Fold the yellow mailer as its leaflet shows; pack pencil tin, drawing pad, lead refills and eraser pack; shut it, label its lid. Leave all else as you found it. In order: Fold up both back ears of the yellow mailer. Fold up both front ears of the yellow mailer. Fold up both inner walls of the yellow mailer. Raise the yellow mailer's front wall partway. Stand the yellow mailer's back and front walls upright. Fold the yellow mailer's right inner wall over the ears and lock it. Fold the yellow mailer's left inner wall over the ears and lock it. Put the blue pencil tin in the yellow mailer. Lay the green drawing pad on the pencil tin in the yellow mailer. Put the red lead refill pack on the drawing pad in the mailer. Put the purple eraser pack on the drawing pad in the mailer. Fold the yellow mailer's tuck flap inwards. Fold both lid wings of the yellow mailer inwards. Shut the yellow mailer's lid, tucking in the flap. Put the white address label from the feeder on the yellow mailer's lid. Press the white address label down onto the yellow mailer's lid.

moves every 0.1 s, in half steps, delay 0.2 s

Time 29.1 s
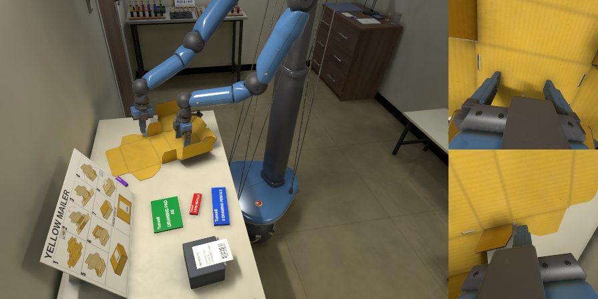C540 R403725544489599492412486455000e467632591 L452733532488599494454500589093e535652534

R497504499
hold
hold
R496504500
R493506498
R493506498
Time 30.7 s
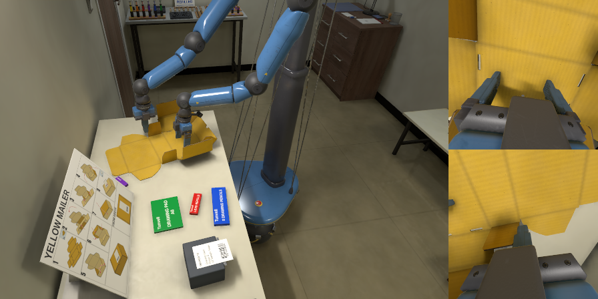C540 R406725546494600496411493455000e467632591 L452733532488599494454500589093e535652534

R511482507
R514480508
R519482510500500500500
R521482511497500503500
R528482513493500511500
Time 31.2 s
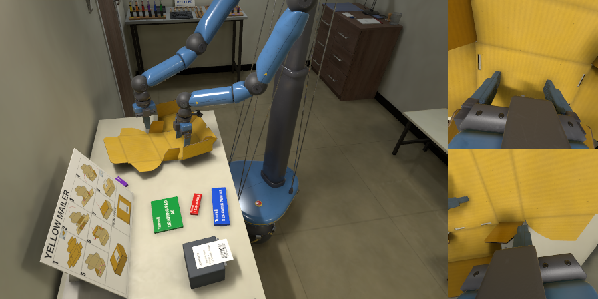C540 R409720547499600500411499454000e469634592 L452733532488599494454500589093e535652534

R536484516490500519500
R542488521489500521500
R543496523489500521500
R543504523489500521500
R543512523489500521500
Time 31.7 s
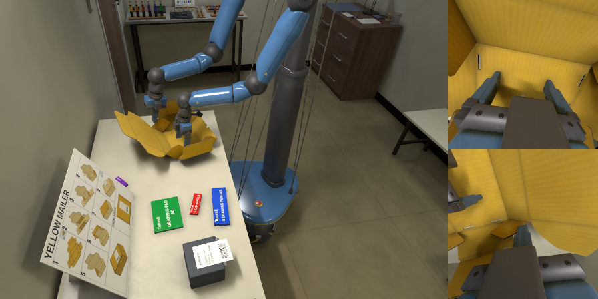C540 R419714551482598491413480456000e488650605 L452733532488599494455500589093e535652534

R542520521489500521500
R537524518490500519500
R521522511493498511500
hold
hold
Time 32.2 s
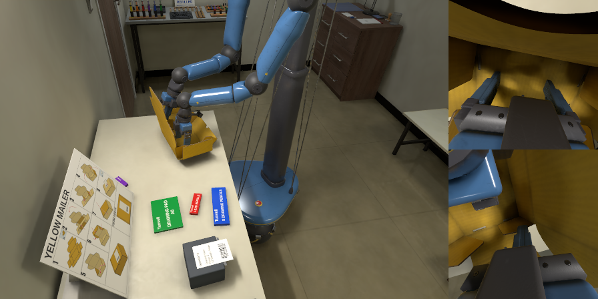C540 R430715557462591482419458459000e509657621 L452733532488599493455500589093e535652534

R495510498
L504520499497502499464
L506492498497510497500
L509460496496522495500
L516440492499540496500
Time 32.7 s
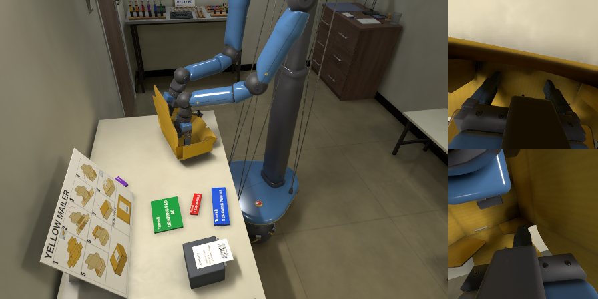C540 R431715557462590481420457459000e511658623 L452733532488599493455501590094e535653534

L531446486500554494500
L541452485500562494500
L543454484500562494500
L544456486500562494500
L544458488500562494500
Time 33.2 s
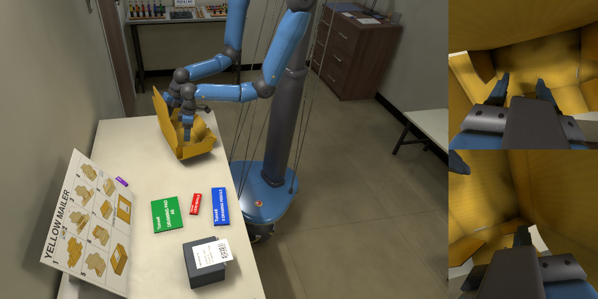C540 R430715557462590481420457459000e511658623 L460718529490599497500503600057e544655533

L544462486499562492500
L543468484499562492500
L542478482498562494500
L539486479498560494500
L533498475498560494500
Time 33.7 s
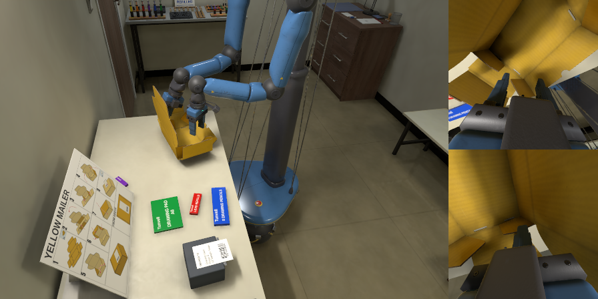C540 R430715557462590481420457459000e511658623 L473708525495600501556502583057e554657532

L528510472498558494500
L518522478498542494500
L507530489499522496500
L499532496
L497528499500502500500
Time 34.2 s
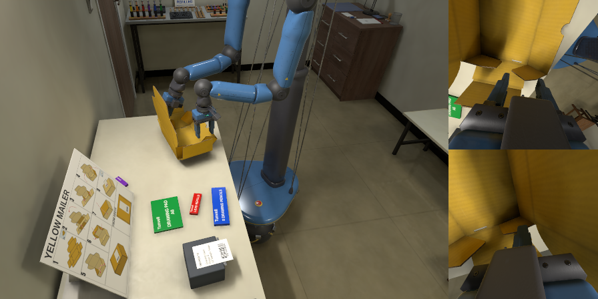C540 R430715557462590481420457459000e511658623 L481709519500600500588500547057e559658532

L498516501
L495508498
L478506491
L458504484
L449508478
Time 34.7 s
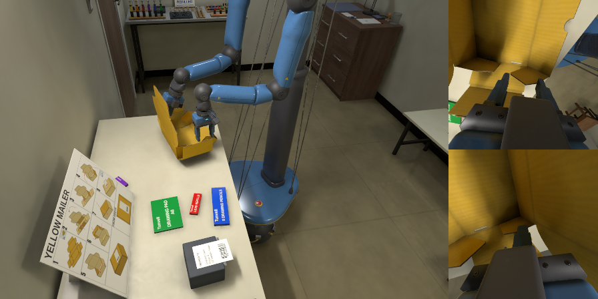C540 R431715557462590481420457459000e511658623 L480713518500600500589500545058e559658532

L449512478
L451518478
L456520480
L472516489
L488510496
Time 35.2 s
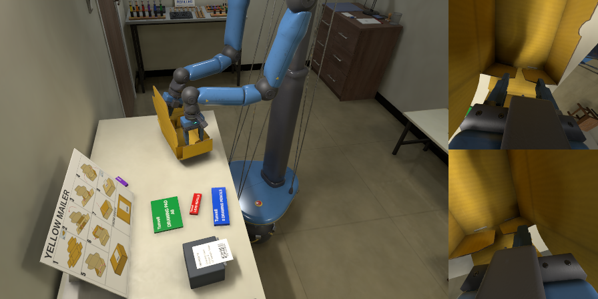C540 R430715557462590481420457459000e511658623 L467715513501600500589499545057e546656529

L494510500
L493510503
hold
hold
hold
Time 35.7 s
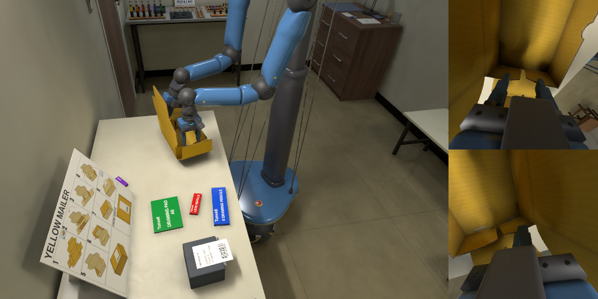C540 R430715557462590481420457459000e511658622 L465716513500600500589500545056e543655529

R503468503498506494500
R509430514496512491500
R511430530494518485500
R513452553491526476540
R514468578484538468540
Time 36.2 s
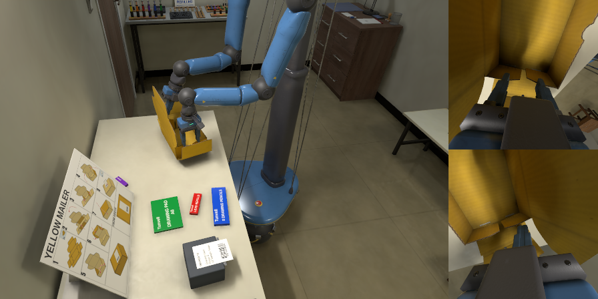C540 R432705560465592481415460465000e512658623 L465716513500600500589500545057e543655529

R512478596481546460540
R507492593479548456540
R498502580479548456540
R487514562481550456540
R479520546482548453540
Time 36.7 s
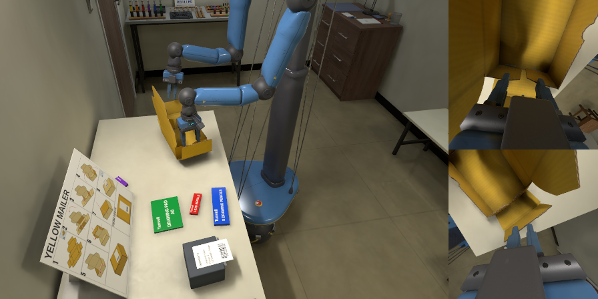C540 R436699582489596473401490506025e515658628 L465716513499600500589501545057e543655529

R473528529486548452534
R467536514491548452500
R467544502493548453500
R470550494496548455500
R478556491496548455500
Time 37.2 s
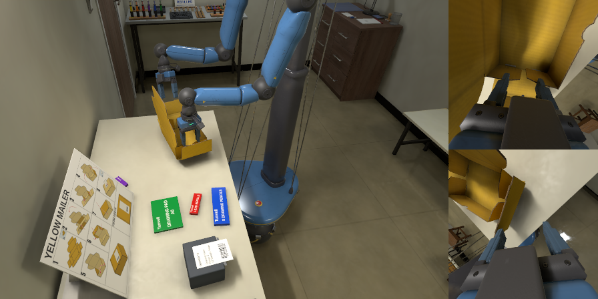C540 R430706592515589458420536548080e502657627 L465716513499600500589501545057e543655529

R486556492497546456500
R496538491500534470500
R504514483501520485500
R517488466502510495500
R527470447505502502500
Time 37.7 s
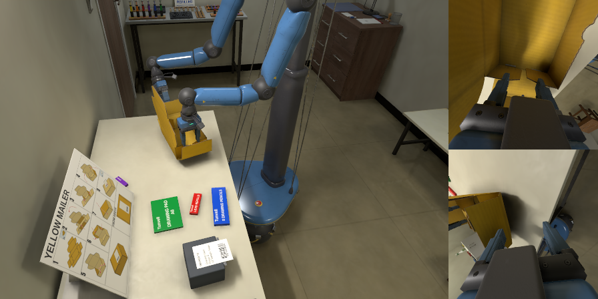C540 R427718590528580446461560570080e487653627 L465716513499600500589501545057e543655529

R532470437511500507500
R532478432516500509500
R534488430520500514500
R530498431524500519500
R522510438524500530500
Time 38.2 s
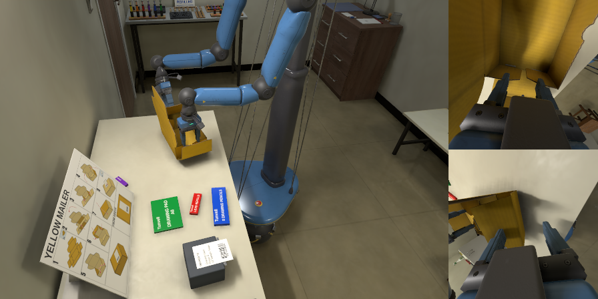C540 R434712574522586454461551577080e496655624 L465716513499600500589501545057e543655529

R511522445520502542482
R501534452517506551500
R492540462515510558460
R483540478509512559460
R476540492504510552468
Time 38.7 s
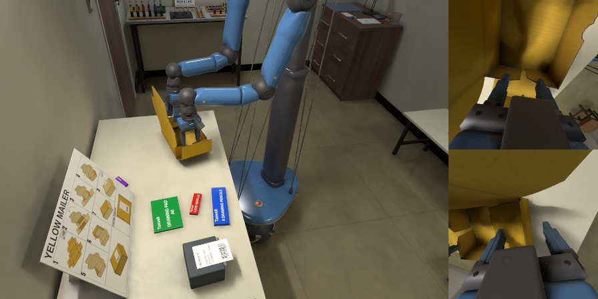C540 R438717559486595473452517586074e508658622 L465716513499600500589501545057e543655529

R482548498500506530500
R491556504500502511500
R492540507
R493522511502500499465
R493510511
